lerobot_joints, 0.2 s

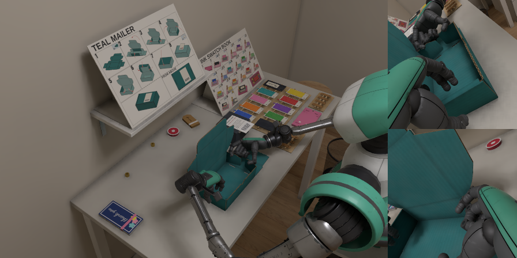R joints 34 58 -58 104 133 -10 -2, 489 -81 64, -1 94 -35, 100 0 -3, 46, tips 14 2 112, 15 82 113, 6 44 74, -10 40 66, -21 39 60. L joints 39 39 -34 94 88 -78 -60, 469 118 57, -1 -15 -99, -1 99 -15, 48, tips 16 -15 124, 23 -79 125, 6 -77 125, -10 -41 65, -21 -40 56. Torso joints 255. Base. Camera -14 855 1112, 47 -60 -64, -80 -60 -1
{"right_j1.pos": 33.9, "right_j2.pos": 58.2, "right_j3.pos": -57.7, "right_j4.pos": 104.1, "right_j5.pos": 133.0, "right_j6.pos": -9.6, "right_j7.pos": -1.7, "right_grip.pos": 48, "right_thumb_x.pos": 13.9, "right_thumb_y.pos": 1.6, "right_thumb_z.pos": 112.1, "right_index_x.pos": 14.6, "right_index_y.pos": 82.2, "right_index_z.pos": 113.0, "right_middle_x.pos": 6.4, "right_middle_y.pos": 43.8, "right_middle_z.pos": 74.4, "right_ring_x.pos": -9.8, "right_ring_y.pos": 40.2, "right_ring_z.pos": 65.8, "right_little_x.pos": -21.3, "right_little_y.pos": 39.0, "right_little_z.pos": 59.8, "left_j1.pos": 38.9, "left_j2.pos": 38.7, "left_j3.pos": -33.6, "left_j4.pos": 94.5, "left_j5.pos": 88.3, "left_j6.pos": -78.3, "left_j7.pos": -59.6, "left_grip.pos": 50, "left_thumb_x.pos": 15.6, "left_thumb_y.pos": -15.1, "left_thumb_z.pos": 124.0, "left_index_x.pos": 23.3, "left_index_y.pos": -78.6, "left_index_z.pos": 125.2, "left_middle_x.pos": 5.8, "left_middle_y.pos": -77.4, "left_middle_z.pos": 125.5, "left_ring_x.pos": -9.9, "left_ring_y.pos": -40.8, "left_ring_z.pos": 64.7, "left_little_x.pos": -21.3, "left_little_y.pos": -39.8, "left_little_z.pos": 55.7, "t1.pos": 254.5, "forward.pos": 0.0, "left.pos": 0.0, "turn_left.pos": 0.0}

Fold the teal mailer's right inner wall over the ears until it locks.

{"right_j1.pos": 33.5, "right_j2.pos": 57.8, "right_j3.pos": -57.7, "right_j4.pos": 103.5, "right_j5.pos": 133.2, "right_j6.pos": -10.1, "right_j7.pos": -1.7, "right_grip.pos": 50, "right_thumb_x.pos": 14.8, "right_thumb_y.pos": 0.7, "right_thumb_z.pos": 112.1, "right_index_x.pos": 12.6, "right_index_y.pos": 83.1, "right_index_z.pos": 113.0, "right_middle_x.pos": 6.4, "right_middle_y.pos": 43.8, "right_middle_z.pos": 74.5, "right_ring_x.pos": -9.6, "right_ring_y.pos": 40.3, "right_ring_z.pos": 64.9, "right_little_x.pos": -21.0, "right_little_y.pos": 39.0, "right_little_z.pos": 59.9, "left_j1.pos": 42.1, "left_j2.pos": 38.4, "left_j3.pos": -34.4, "left_j4.pos": 95.6, "left_j5.pos": 87.4, "left_j6.pos": -80.7, "left_j7.pos": -55.7, "left_grip.pos": 50, "left_thumb_x.pos": 14.8, "left_thumb_y.pos": -14.6, "left_thumb_z.pos": 124.2, "left_index_x.pos": 24.1, "left_index_y.pos": -77.6, "left_index_z.pos": 125.1, "left_middle_x.pos": 5.7, "left_middle_y.pos": -78.5, "left_middle_z.pos": 125.7, "left_ring_x.pos": -10.5, "left_ring_y.pos": -41.1, "left_ring_z.pos": 65.1, "left_little_x.pos": -21.3, "left_little_y.pos": -39.8, "left_little_z.pos": 57.7, "t1.pos": 254.3, "forward.pos": 0.2, "left.pos": 0.0, "turn_left.pos": 0.0}
